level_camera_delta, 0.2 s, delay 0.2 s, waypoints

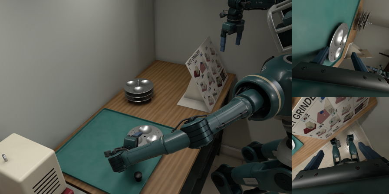R 396 482 1161, 0 100 0, 80 0 60, 110. L -69 757 786, 30 40 86, 13 -91 38, 72. Base. Camera 809, -3 55 83, 100 5 0

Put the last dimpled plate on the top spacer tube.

L500500501500500500460 B500500500
